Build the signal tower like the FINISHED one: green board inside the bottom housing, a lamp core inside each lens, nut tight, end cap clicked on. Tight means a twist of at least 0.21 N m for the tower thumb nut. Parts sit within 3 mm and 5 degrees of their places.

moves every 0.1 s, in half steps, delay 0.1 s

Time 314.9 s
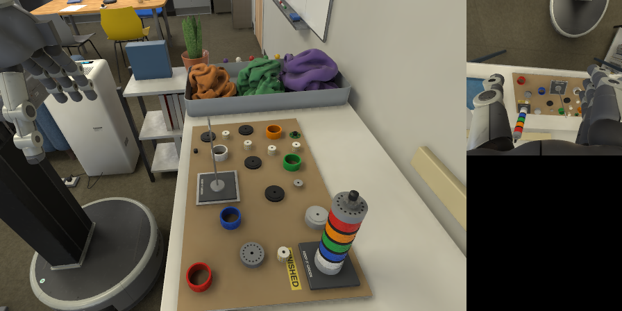C541 R415559350500600500492500600152t500408676i530590678m500590678r470590678e337454399

hold
Ri500503499r500503499
Ri500513494r500513494
Ri500521490r500521490
Ri500528482r500528482
Ri500521485r500521485
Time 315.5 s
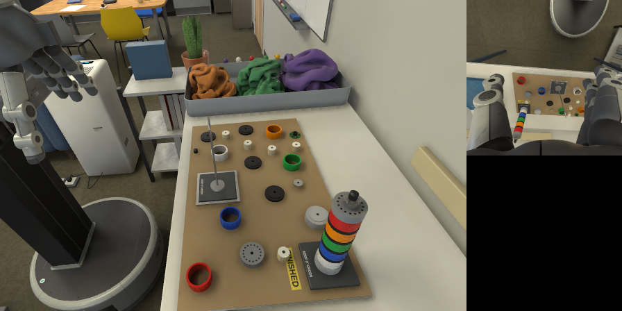C541 R415559350500600500491500600152t500408676i530611668m500590678r470611668e337454399

Ri500512490r500512490
hold
Ri500508494r500508494
Rt500501500i500507494m500499500r500507494
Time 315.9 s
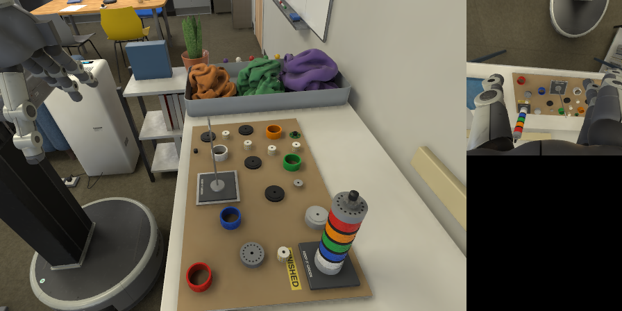C541 R415559350500600500491500600152t500407676i530619662m500590678r470619662e337454399

R505508509500498500500t500509500m500491500
R513520525500496500500t500512500m500488500r500503497
R523536545500494500500t500511500m500489500
R533550563500490500500t500509499m500490499
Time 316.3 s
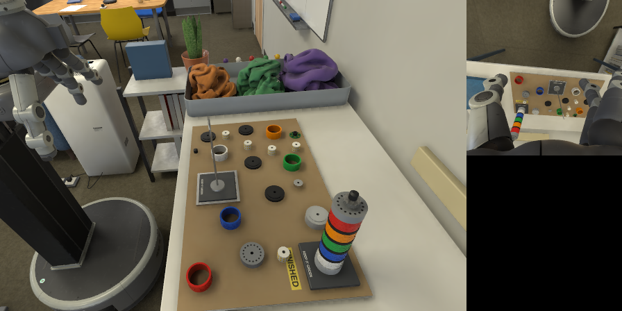C541 R416562354500600500489500599140t500416677i530624658m500580679r470624658e337454399

R539558571500488500500t500508499m500489499
R539558573500488500500t500507500m500489500
R539560573502488499500t500507500m500488500
R539560573502488499500t500507500m500488500
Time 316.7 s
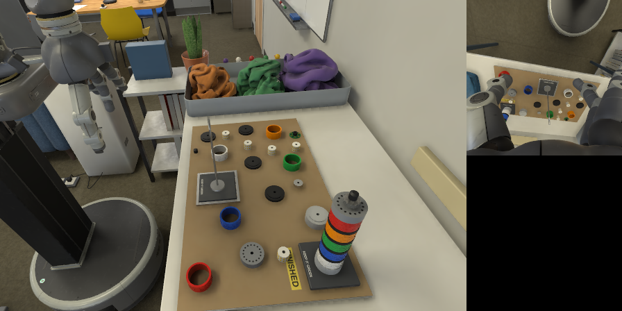C541 R425575370499600500481500598119t500425676i530624657m500568678r470625657e343456396

R539558573502486499500t500507500m500488500
R539558573502484499500t500508500m500488500
R538560576502484499500t500508500m500488500
R537560574500482500500t500509500m500488495
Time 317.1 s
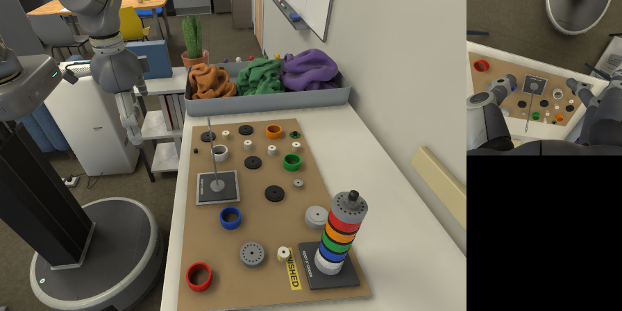C541 R434590388499600501469498595095t500434676i530624657m500552678r470625657e356462390

R539558573499480498500t500510500m500488490
R541558573501478497500t500510499
R539558571502480499500t500510500m500496493e565542487
R537560574502482499500t500509500m500497494
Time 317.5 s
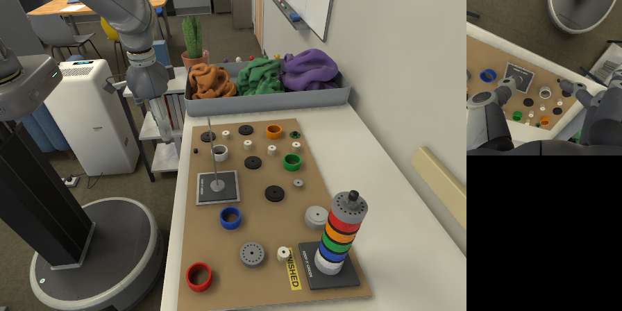C541 R442602403498600501455498589073t500443676i530624657m500540669r470625657e367468388

R539560573502482499500t500511494
R539558573502484499500t500512489
R539558573501486497500t500511487
R537558574499488498500t500508499i500499501m500492497r500498502
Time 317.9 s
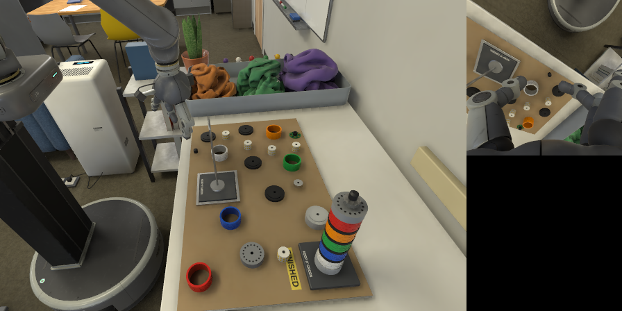C541 R452617422498600502443497582056t500458668i530624657m500537664r470625657e387481390

R537560574500488500500t500498502i500500499m500500499r500501500
R539560573502488499500t500501497m500501500
R539558571501488497500t500504497i500499500m500497499r500498501
R537556572501490497500t500510496i500498502m500487496r500494505
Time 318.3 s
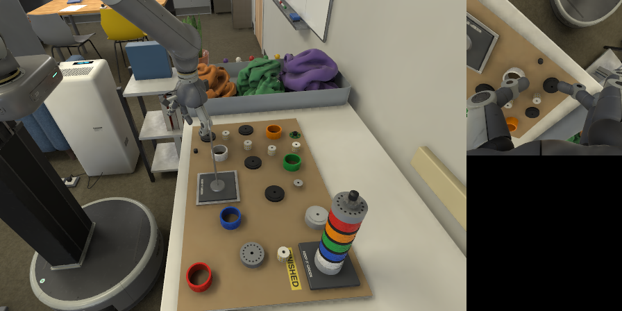C541 R459629436497600502437496578052t500460666i530621660m500535663r470625657e398490396

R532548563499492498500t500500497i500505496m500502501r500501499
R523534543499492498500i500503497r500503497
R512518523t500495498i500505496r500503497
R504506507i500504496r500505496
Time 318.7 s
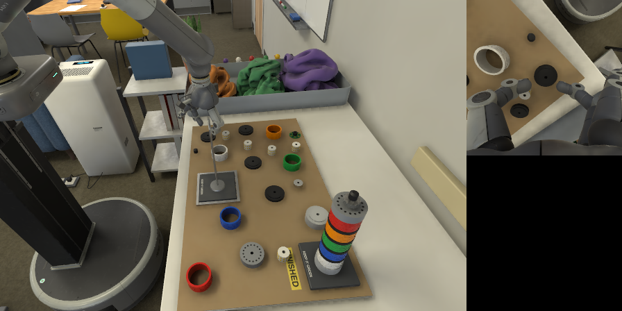C541 R465639448497600502432497573049t500463661i530620661m500536664r470619662e409502405

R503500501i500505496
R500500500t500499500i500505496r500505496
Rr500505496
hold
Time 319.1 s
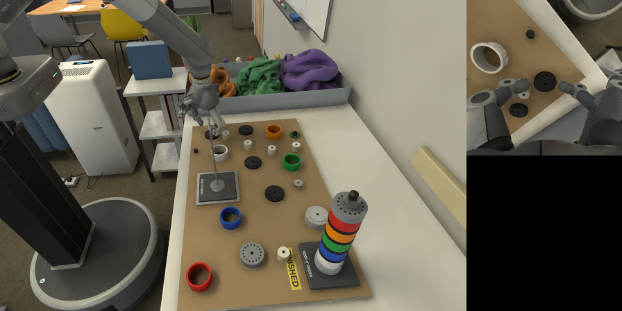C541 R465639449498600502432497573053t500461662i530624658m500537664r470622660e409502405

hold
R500484500
R500470500500502500500
R506476498500514500500
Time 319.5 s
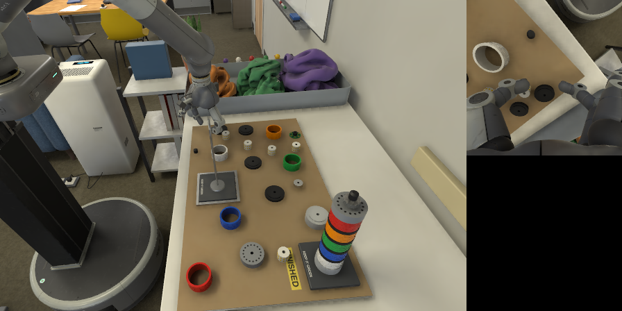C541 R466636449498600502432497574053t500461662i530623658m500537664r470623659e408501405

R509492497501528502500
R513500494500534500500
R511502494500536500500
R510504492500538500500
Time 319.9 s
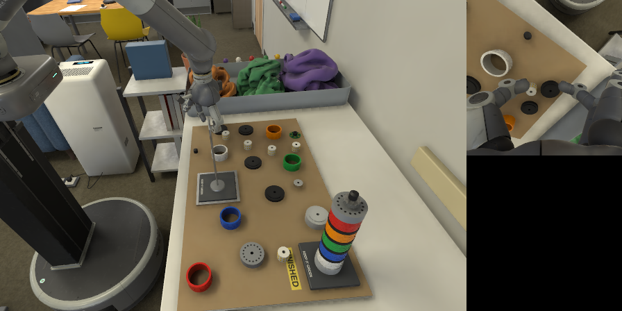C541 R468635448498600503453497588053t500461661i530623658m500537664r470623659e407499406

R510506492500538500500
R508506493500536500500
R504506494500534500500e502502499
R503506497499534498500
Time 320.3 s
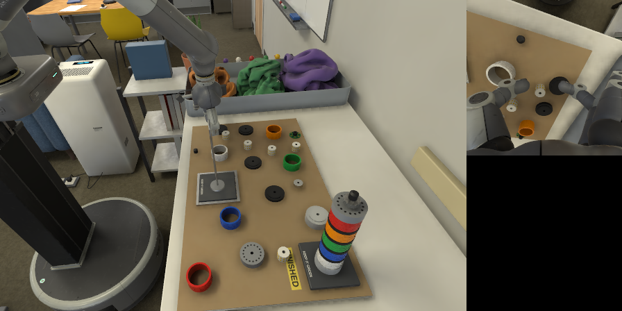C541 R470636446499600503480497598053t500461661i530623658m500537664r470623659e408500407

R504506499499536498500
R503504501500536500500
R503502503502536499500
R503502503500536500500
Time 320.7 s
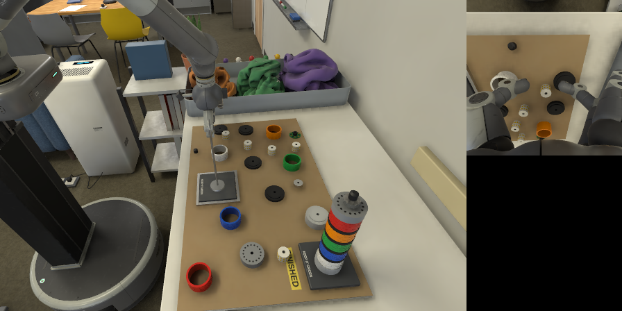C541 R470637446500600504508496600053t500461661i530623658m500537664r470623659e408499410

R500504506500538500500
R501504510500538500500
R501504510500536500500
R502502512500536500500
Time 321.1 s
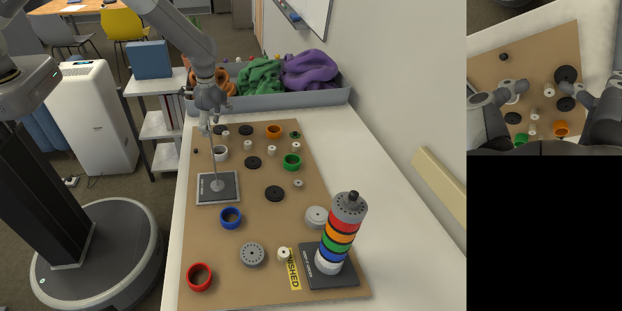C541 R471638448501600503536496593053t500461661i530623658m500537664r470623659e409498414

R500502513500538500500
R499502517500536500500
R499502517500536500500
R500500519499536498500
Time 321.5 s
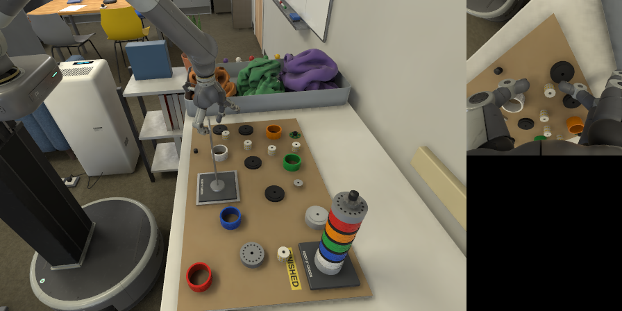C541 R471638451502600503559497581053t500461661i530623658m500537664r470623659e409498418

R501500516499532498500
R500500513500518500500
R501500502500506500500
hold
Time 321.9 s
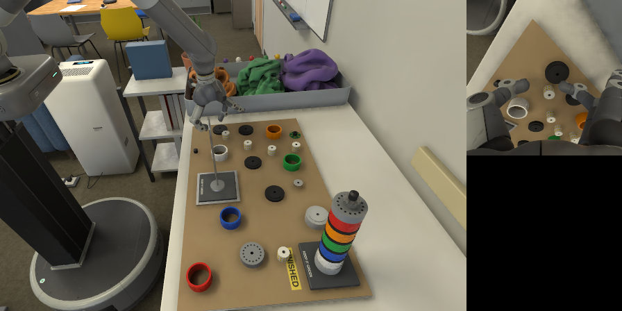C541 R471639454503600502573497568053t500461661i530623658m500537664r470623659e409497423

R500500500
hold
hold
hold
R499484498
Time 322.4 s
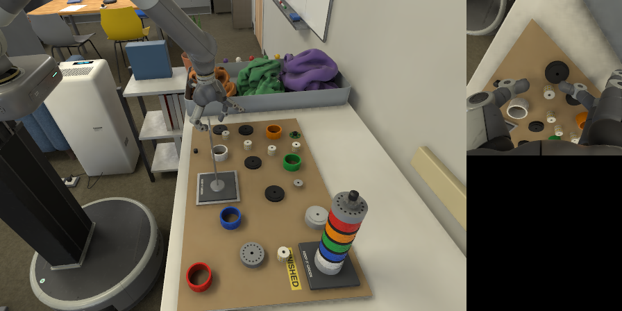C541 R471639454503600502573496568053t500461661i530623658m500537664r470623659e409497423

R499468498500498500500
R495470491500484500500
R492484484501470502500
R495492478501466502500
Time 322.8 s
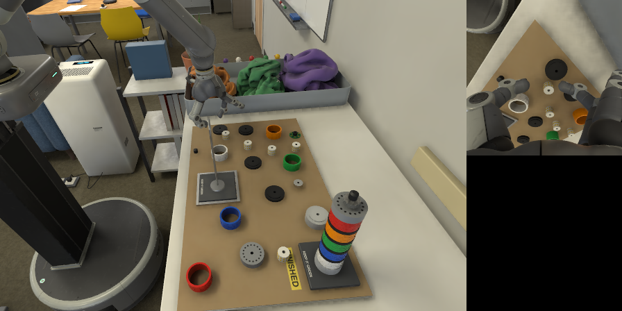C541 R470634453503600502570496572053t500461661i530623658m500537664r470623659e407494421

R496494480500466500500
R494494483500464500500
R497496484500464500500
R499502484500466500500
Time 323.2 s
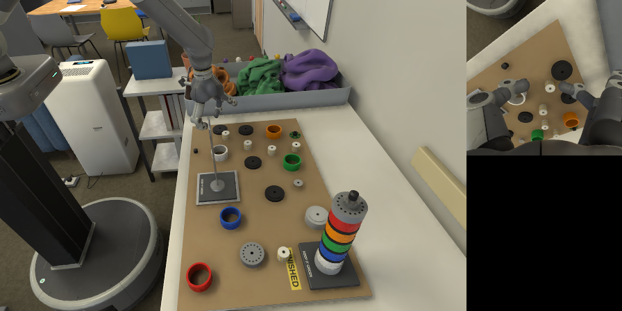C541 R469632449502600503547496588053t500461661i530623658m500537664r470623659e406493416

R500504487500464500500
R502504487500464500500
R503504491500466500500e505516477
R504506492500466500500
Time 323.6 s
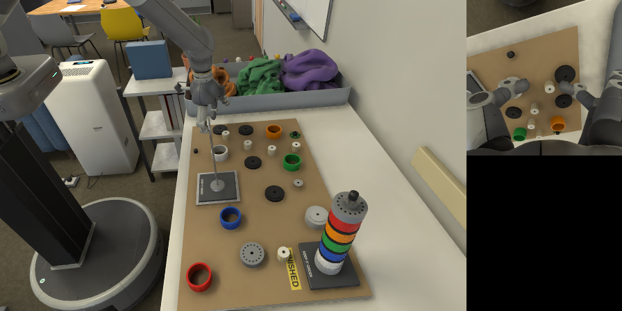C541 R469633446501600504521496598053t500461661i530623658m500537664r470623659e406495411

R503506497500464500500
R504504499500464500500
R505504503500464500500
R505506503498464501500
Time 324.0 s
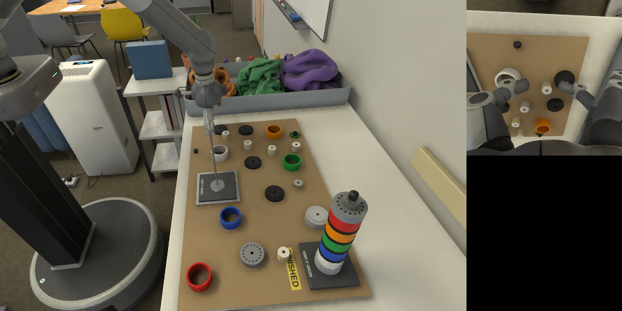C541 R470634445500600504490496599053t500461661i530623658m500537664r470623659e407498407

R506506504500464500500
R505506509500464500500
R506506511500464500500
R506506513500464500500
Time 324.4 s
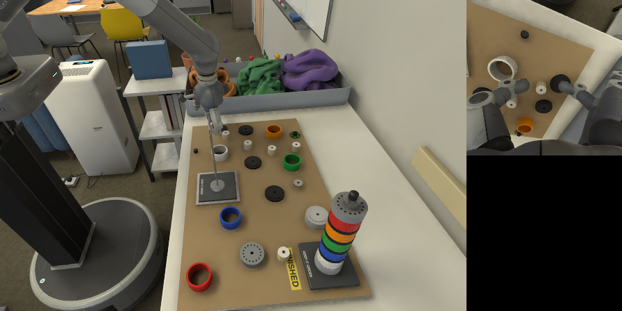C541 R471635446499600503462496592053t500461661i530623658m500537664r470623659e409502406

R507506515500464500500
R508506518500464500500
R508506518500466500500
R509506520500466500500
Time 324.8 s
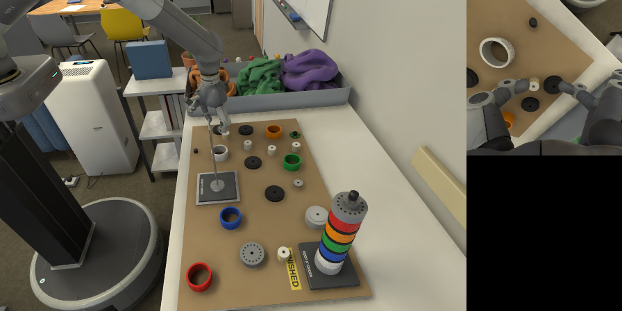C541 R473637450498600503438496578053t500461661i530623658m500537664r470623659e411505407

R508504525500464500500
R507506527500464500500
R511506528499464498500
R511506526500464500500
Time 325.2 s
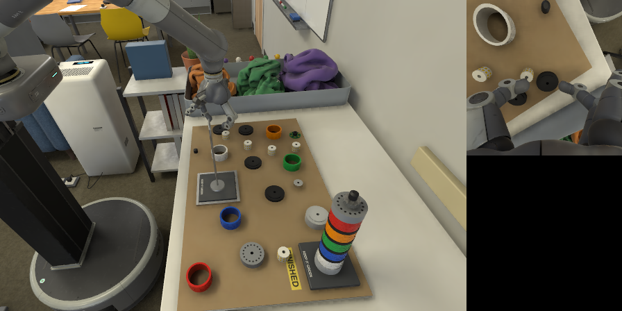C541 R475638455497600502418496558053t500461661i530623658m500537664r470623659e413509410

R508504523500468500500
R504502513500482500500
hold
hold
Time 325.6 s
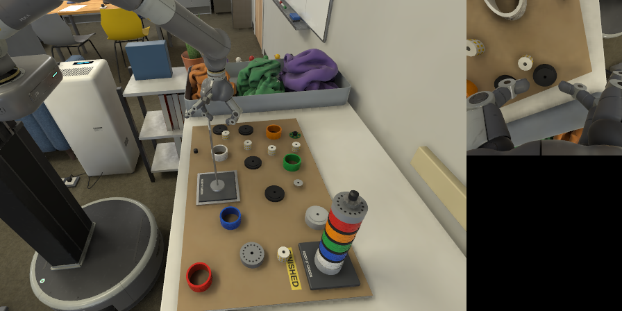C541 R476639459497600501409496541053t500461661i530623658m500537664r470623659e414511412

hold
hold
R499518503
R497534505
R498540507
